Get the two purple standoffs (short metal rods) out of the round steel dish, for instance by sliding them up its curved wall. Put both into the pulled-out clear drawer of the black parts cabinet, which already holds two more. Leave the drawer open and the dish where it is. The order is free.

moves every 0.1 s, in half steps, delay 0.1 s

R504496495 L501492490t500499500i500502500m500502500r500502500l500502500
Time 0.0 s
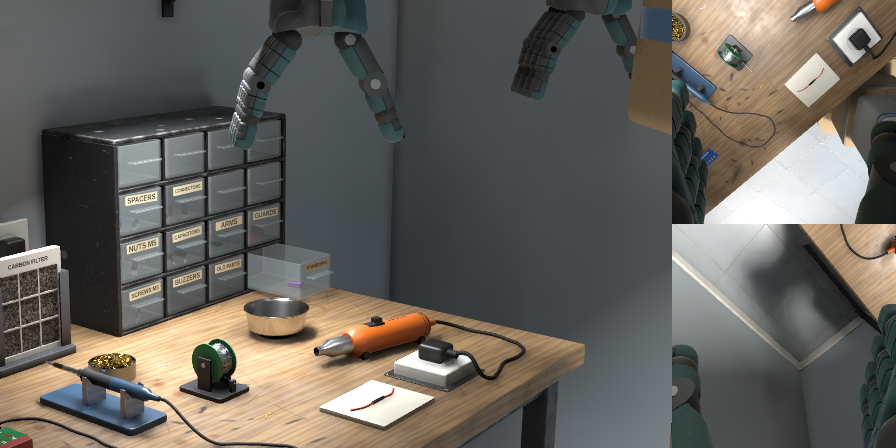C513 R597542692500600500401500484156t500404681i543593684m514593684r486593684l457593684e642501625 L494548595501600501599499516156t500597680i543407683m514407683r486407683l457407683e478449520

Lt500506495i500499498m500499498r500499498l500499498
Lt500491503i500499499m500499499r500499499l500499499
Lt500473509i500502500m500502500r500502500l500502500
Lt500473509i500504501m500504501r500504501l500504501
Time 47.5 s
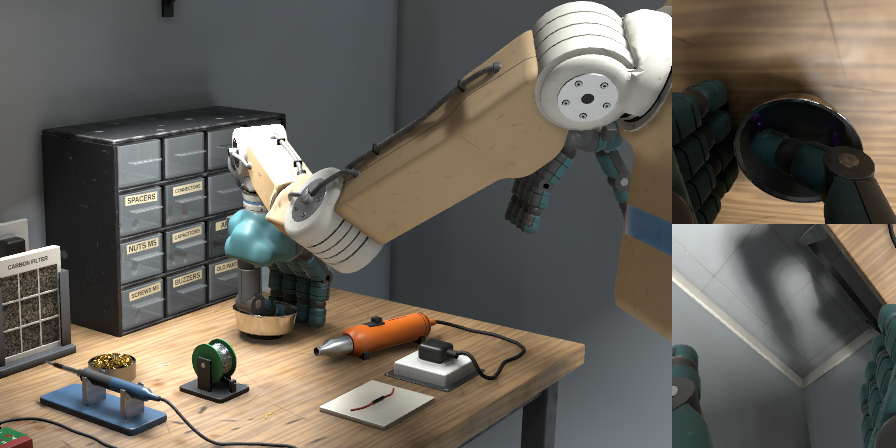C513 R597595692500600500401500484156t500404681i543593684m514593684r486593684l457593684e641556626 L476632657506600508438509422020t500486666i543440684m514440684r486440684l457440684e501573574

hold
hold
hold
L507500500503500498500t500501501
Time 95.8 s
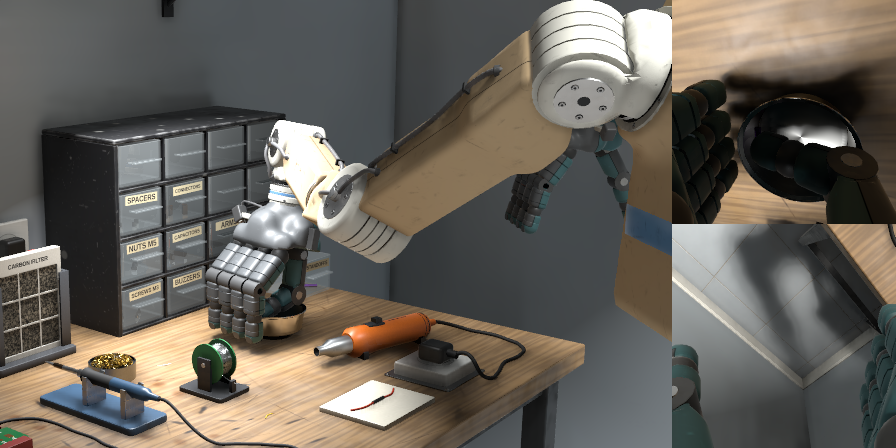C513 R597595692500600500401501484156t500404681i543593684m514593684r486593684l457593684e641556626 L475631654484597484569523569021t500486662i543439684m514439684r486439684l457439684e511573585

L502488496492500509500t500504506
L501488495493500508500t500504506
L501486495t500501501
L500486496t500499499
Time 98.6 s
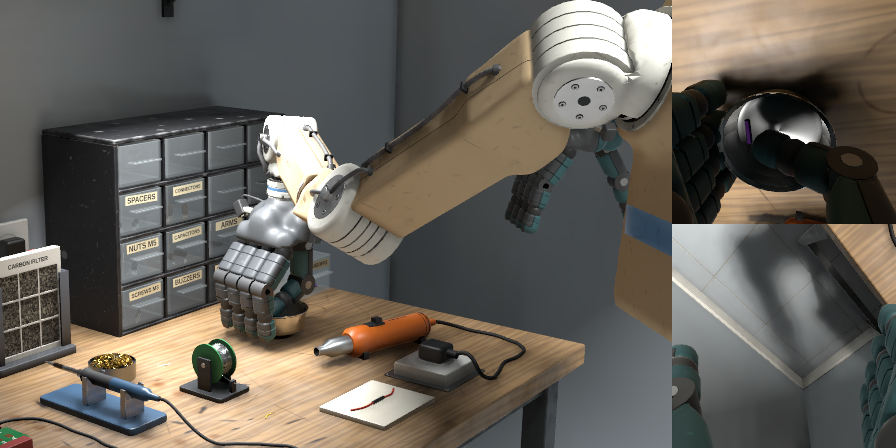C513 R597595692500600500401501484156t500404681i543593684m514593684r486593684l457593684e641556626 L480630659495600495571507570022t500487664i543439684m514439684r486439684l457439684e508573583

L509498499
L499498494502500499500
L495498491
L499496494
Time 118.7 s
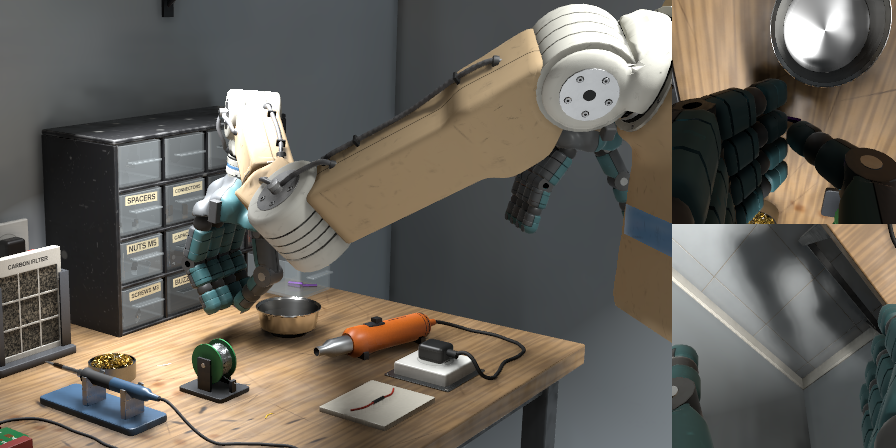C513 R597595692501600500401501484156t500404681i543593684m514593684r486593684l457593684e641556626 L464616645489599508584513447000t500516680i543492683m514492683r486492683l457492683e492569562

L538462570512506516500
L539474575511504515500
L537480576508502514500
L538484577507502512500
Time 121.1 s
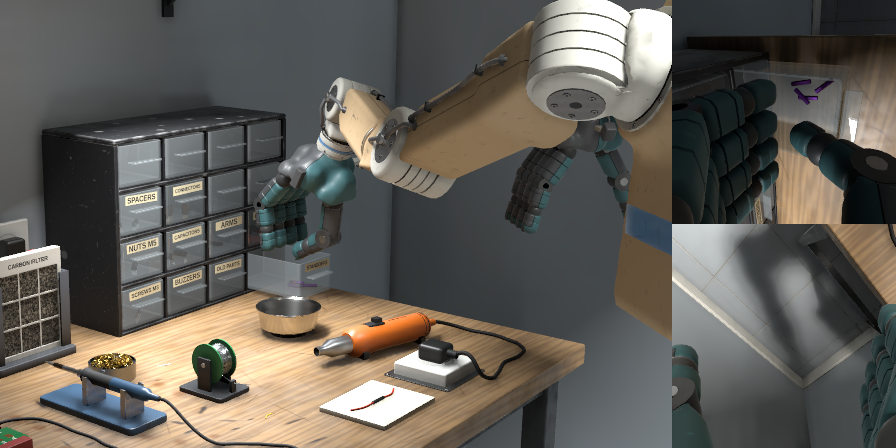C513 R597595692500600500401500484156t500404681i543593684m514593684r486593684l457593684e641556626 L483613707465590527572544447014t500521680i543481683m514481683r486481683l457481683e527558607

hold
hold
hold
hold
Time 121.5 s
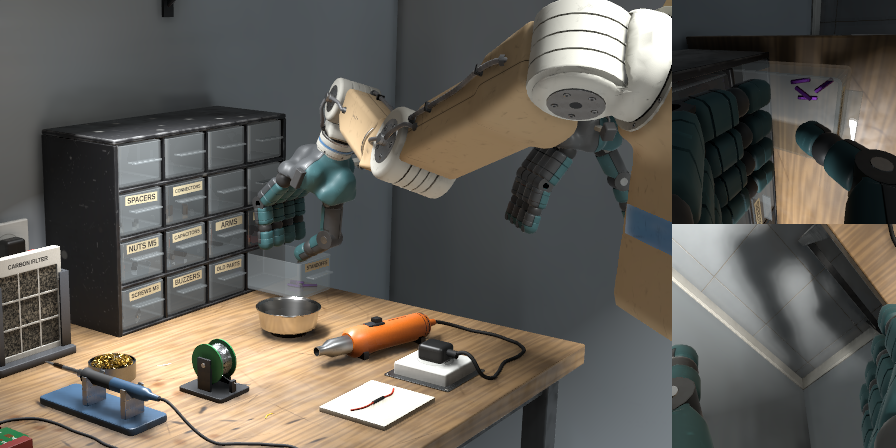C513 R597595692500600500401500484156t500404681i543593684m514593684r486593684l457593684e641556626 L483613707465590526572544447021t500525680i543478683m514478683r486478683l457478683e527558607

hold
hold
hold
L520478479
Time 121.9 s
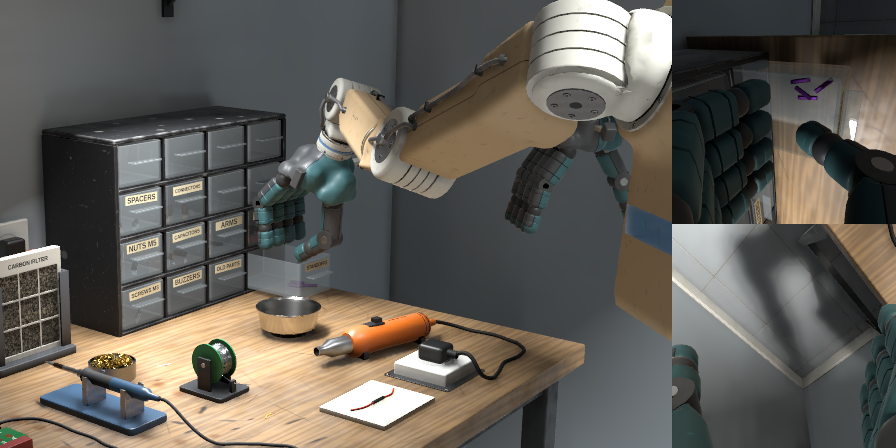C513 R597595692500600500401500484156t500404681i543593684m514593684r486593684l457593684e641556626 L483613706465590526572544447021t500525680i543478683m514478683r486478683l457478683e527558607

L538464462499494498500
L545468451496474493500
L547480450493456488500
L548496447492448486500
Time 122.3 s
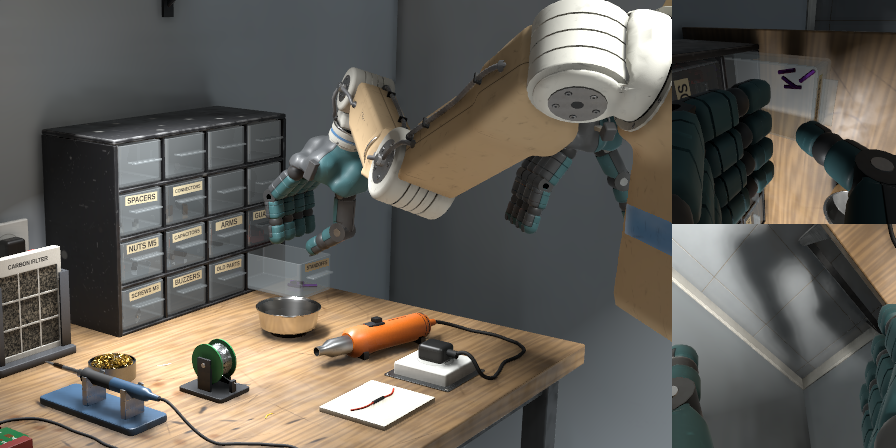C513 R597595692500600500401501484156t500404681i543593684m514593684r486593684l457593684e641556626 L489609700465591523577542452021t500525680i543478683m514478683r486478683l457478683e527564604

L545506442494446485500
L540516437494444482500
L536522435496444481500
L533530437499446482500
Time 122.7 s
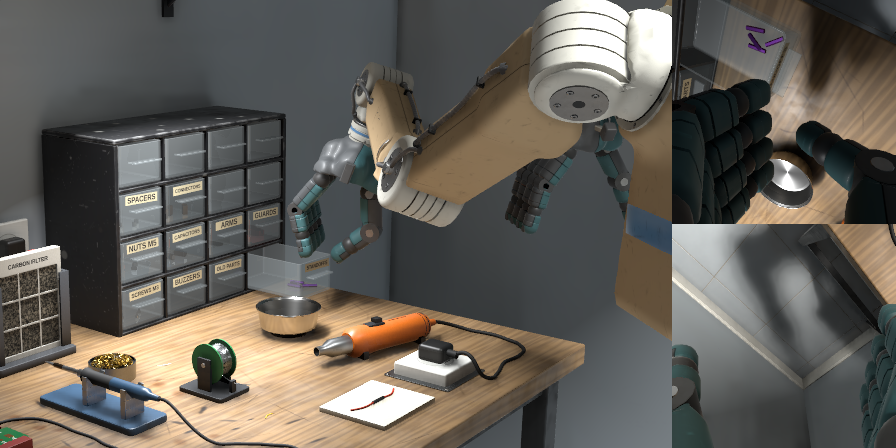C513 R597595692500600500401500484156t500404681i543593684m514593684r486593684l457593684e641556626 L498610688470595506594531485021t500525680i543478683m514478683r486478683l457478683e529567603

L529536439500446484500
L521540444502444483500
L515542450502448483500
L510540457503466489500
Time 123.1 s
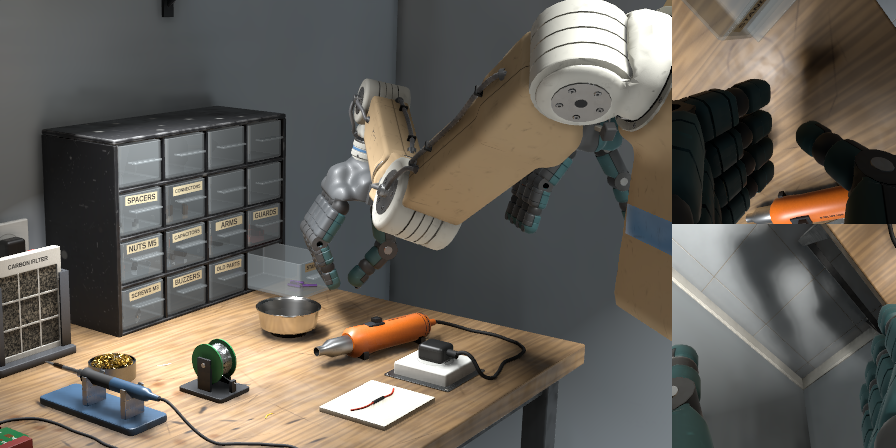C513 R597595692500600500401500484156t500404681i543593684m514593684r486593684l457593684e641556626 L504618675481598497595519525021t500525680i543478683m514478683r486478683l457478683e527574597

L508534465501486495500
L496520477
L482506485
L479498487
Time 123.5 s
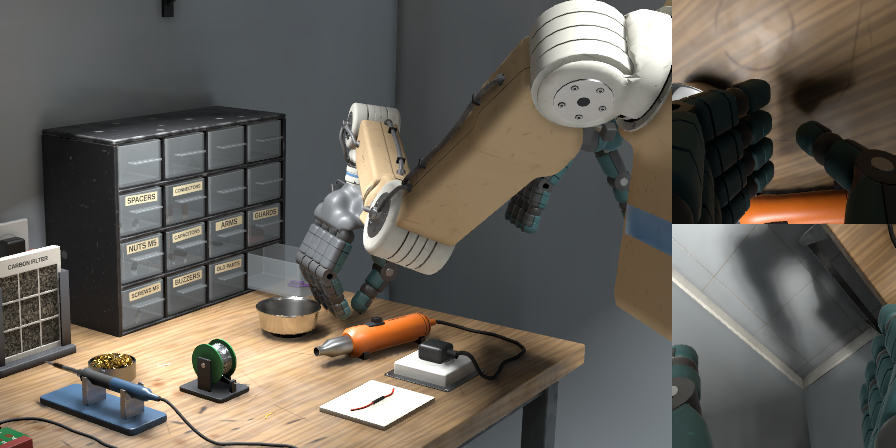C513 R597595692500600500401500484156t500404681i543593684m514593684r486593684l457593684e641556626 L504626668487599495591514539021t500525680i543478683m514478683r486478683l457478683e523579590

L479496487
L479496487
L476498486m500498501r500498501
hold
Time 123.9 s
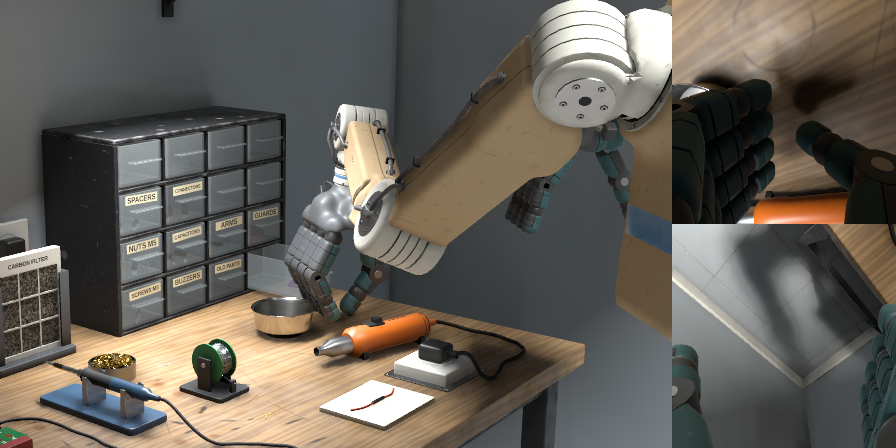C513 R598595692500600500401500484156t500404681i543593684m514593684r486593684l457593684e641556626 L500626666487599495591514539020t500525680i543479683m514479683r486479683l457479683e521579589

L493498492
Lm500497501r500497501
hold
Lm500497501r500497501
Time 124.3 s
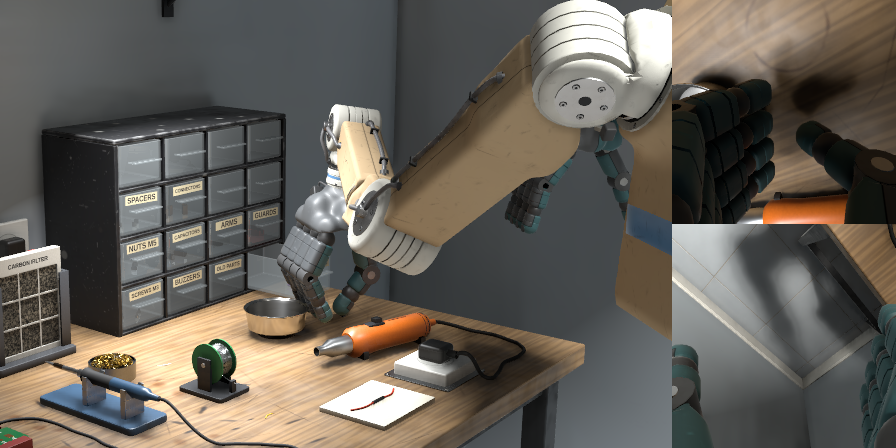C513 R597595692500600500401500484156t500404681i543593684m514593684r486593684l457593684e641556626 L498627666487599495591514539021t500525680i543479683m514479683r486479683l457479683e520578588

hold
Lr500499500
Lm500498501
Lt500501500i500499500m500499500l500499500
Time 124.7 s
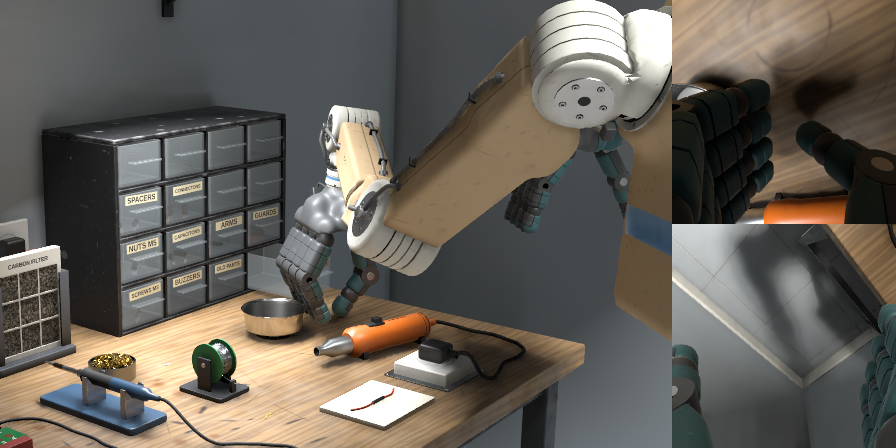C513 R597595692500600500401501484156t500404681i543593684m514593684r486593684l457593684e641556626 L497627665487599495591514539022t500525680i543478683m514478683r486478683l457478683e520579588

L505484501498508504500t500507500i500494500m500494500r500494500l500494500
L508466507496522509500t500512500i500489500m500488500r500489500l500489500
L510450510496538514500t500516500i500484500m500484500r500484500l500484500
L507444508497552518500t500519500i500482500m500482500r500482500l500482500
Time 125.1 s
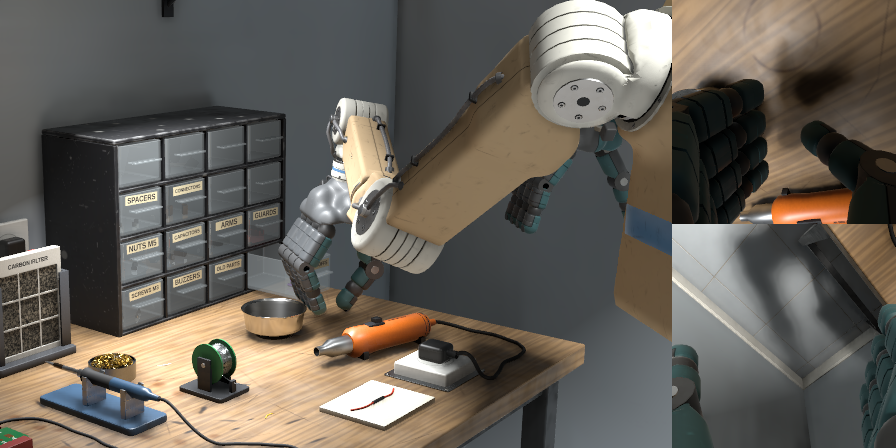C513 R597595692500600500401500484156t500404681i543593684m514593684r486593684l457593684e641556626 L498621667481598496595520524041t500534681i543467684m514467684r486467684l457467684e522578590

L499440505497560523500t500520500i500482500m500482500r500482500l500482500
L491438501500560523500t500521500i500482500m500482500r500482500l500482500
L486436499502560524500t500521500i500482500m500482500r500482500l500482500
L476434495504560523500i500488500m500488500r500488500l500488500
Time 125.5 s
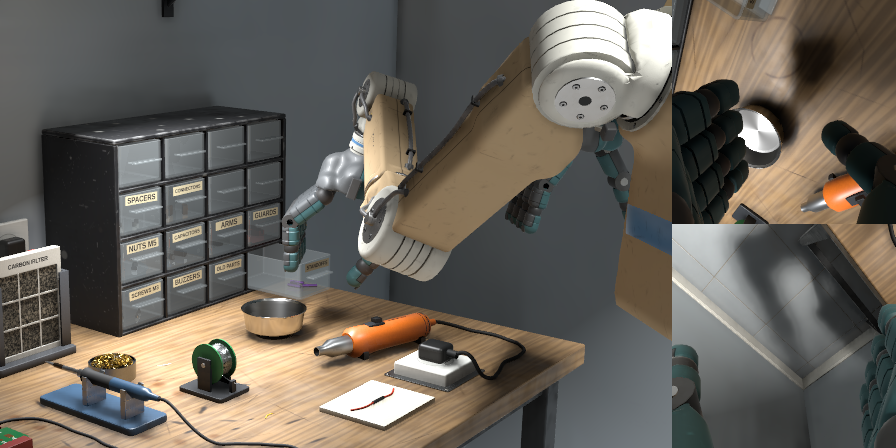C513 R597595692500600500401501484156t500404681i543593684m514593684r486593684l457593684e641556626 L496608668465593509591536481084t500555681i543445684m514445684r486445684l457445684e522581587

L474438494503546517500
L474448494503526510500
L483466498
L495484499500502500500
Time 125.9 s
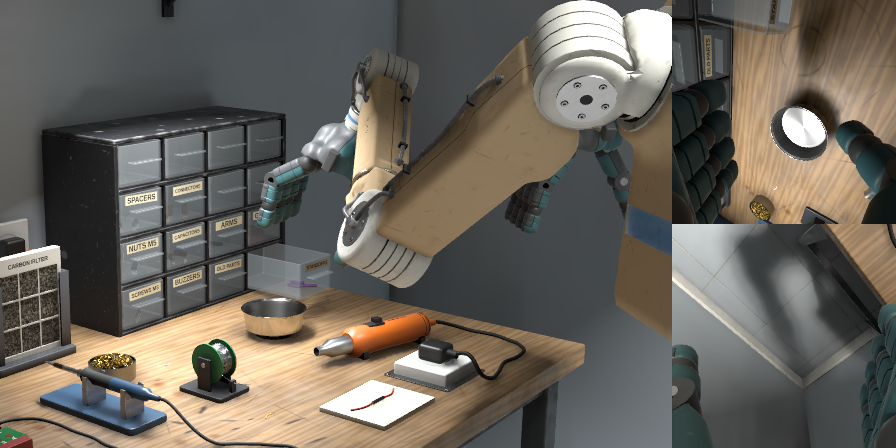C513 R597595692500600500401500484156t500404681i543593684m514593684r486593684l457593684e641556626 L491599668461590520581544461098t500564681i543439684m514439684r486439684l457439684e517581583

L501494497
hold
hold
hold
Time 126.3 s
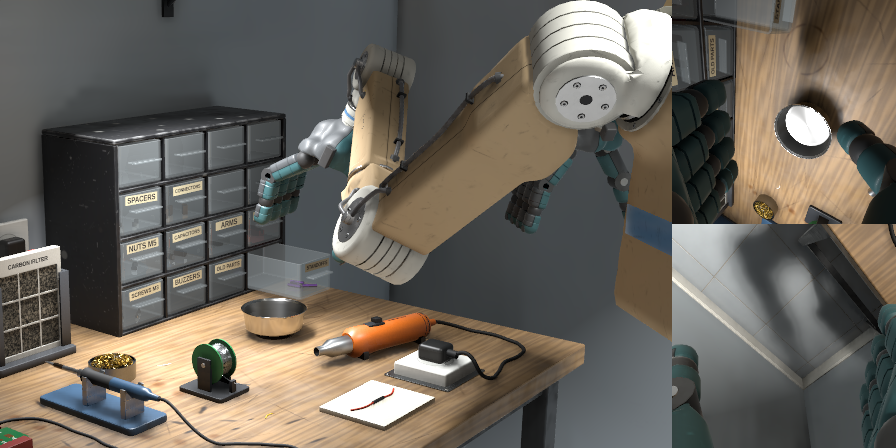C513 R597595692500600500401500484156t500404681i543593684m514593684r486593684l457593684e641556626 L491598668461590520581544461099t500564681i543439684m514439684r486439684l457439684e515580583

hold
hold
hold
hold
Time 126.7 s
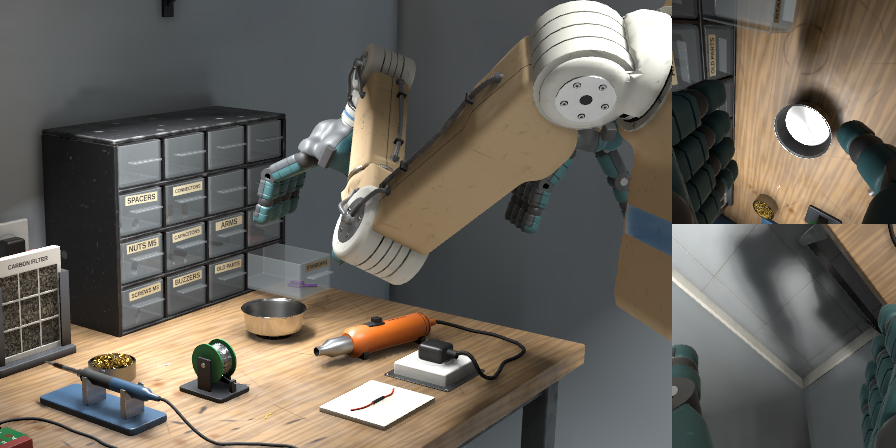C513 R597595692500600500401500484156t500404681i543593684m514593684r486593684l457593684e641556626 L490598668461590520581544461099t500564681i543439684m514439684r486439684l457439684e515580583

hold
hold
hold
hold
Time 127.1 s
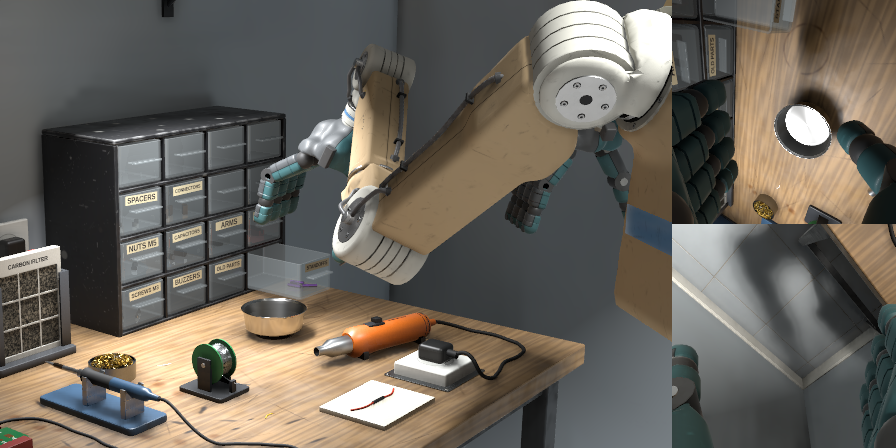C513 R597595692500600500401500484156t500404681i543593684m514593684r486593684l457593684e641556626 L490598668461590520581544461099t500564681i543439684m514439684r486439684l457439684e515580583

done
